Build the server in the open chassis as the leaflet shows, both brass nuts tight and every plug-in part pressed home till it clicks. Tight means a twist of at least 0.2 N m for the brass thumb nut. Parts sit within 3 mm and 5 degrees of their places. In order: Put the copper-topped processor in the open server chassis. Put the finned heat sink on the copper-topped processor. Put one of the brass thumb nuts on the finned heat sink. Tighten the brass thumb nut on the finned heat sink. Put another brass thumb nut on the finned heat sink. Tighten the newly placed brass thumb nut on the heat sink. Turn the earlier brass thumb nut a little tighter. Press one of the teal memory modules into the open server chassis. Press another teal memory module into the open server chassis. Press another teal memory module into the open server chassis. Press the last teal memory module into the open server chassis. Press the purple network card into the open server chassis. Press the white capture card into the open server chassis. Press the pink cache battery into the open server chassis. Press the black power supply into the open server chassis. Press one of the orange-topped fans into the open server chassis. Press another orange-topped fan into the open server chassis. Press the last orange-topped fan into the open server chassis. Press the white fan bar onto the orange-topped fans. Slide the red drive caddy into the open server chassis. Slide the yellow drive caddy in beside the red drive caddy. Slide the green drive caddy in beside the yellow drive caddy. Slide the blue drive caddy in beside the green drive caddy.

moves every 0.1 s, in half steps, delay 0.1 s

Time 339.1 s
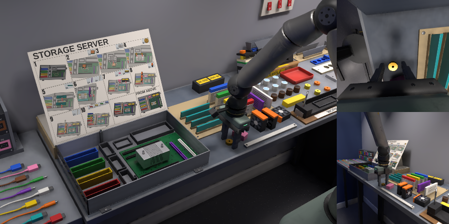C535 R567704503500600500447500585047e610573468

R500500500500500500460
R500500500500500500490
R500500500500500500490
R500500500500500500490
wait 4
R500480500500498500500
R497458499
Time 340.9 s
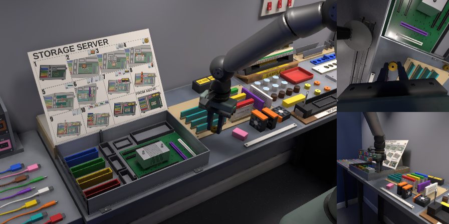C535 R549686496500600500412501547024e610569462

R428494472498442501500e467520510
R427494470498442501500
R430494471501442502500
R429492469501442502500
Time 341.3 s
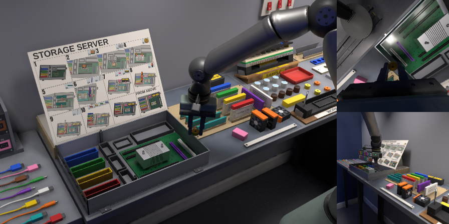C535 R533684489500600499400501503024e603574465

R427492470500440500500
R431494473500442500500
R438494473498450501500
R449496479498458501500
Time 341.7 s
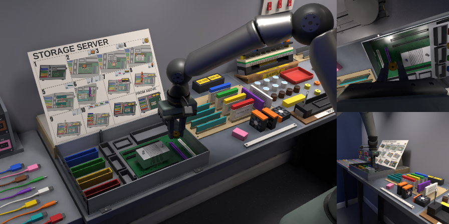C535 R517683483500600500409500458024e595580467

R464510486500470500500
R479520491501484502500
R493516495501494502500
R500506500500498500500
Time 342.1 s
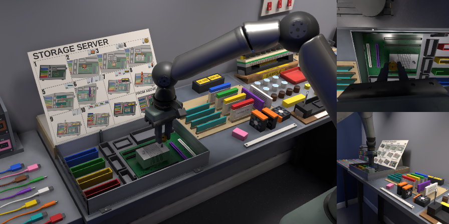C535 R509685479500600500422500438024e589586469

hold
hold
hold
R500506500
R501512502
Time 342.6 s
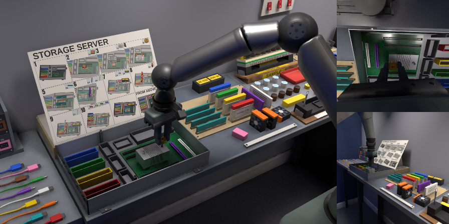C535 R509685479500600500422500437024e589586469

R501516502
R500516500
R500516500
R500514500
